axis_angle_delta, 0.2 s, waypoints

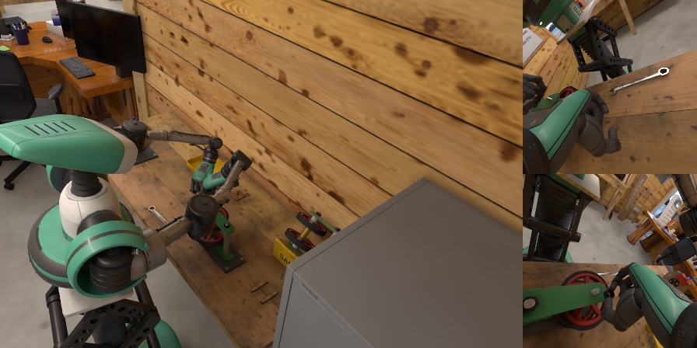R 441 146 205, 0 0 -100, -88 48 0, 6, tips 18 32 106, 18 61 108, 6 45 63, -10 43 56, -22 42 51. L 456 318 122, 0 1 -100, 81 58 0, 17, tips 17 -24 107, 17 -70 108, 7 -43 74, -10 -40 66, -21 -39 60. Base. Camera 6 -877 1218, 42 67 -62, 87 -49 7

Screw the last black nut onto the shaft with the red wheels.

right position: -1.1 -1.3 -0.3; gripper: 0.0; thumb: 0.0 0.5 -0.2; index: 0.1 -0.7 -0.4; middle: 0.0 0.0 0.0; ring: 0.0 0.0 0.0; little: 0.0 0.0 0.0
left position: 0.0 0.0 0.0; thumb: 0.0 0.0 0.0; index: 0.0 0.0 0.0; middle: 0.0 -0.1 -0.1; ring: 0.0 -0.1 -0.1; little: 0.0 0.0 -0.1
base: 0.0 0.0 0.0
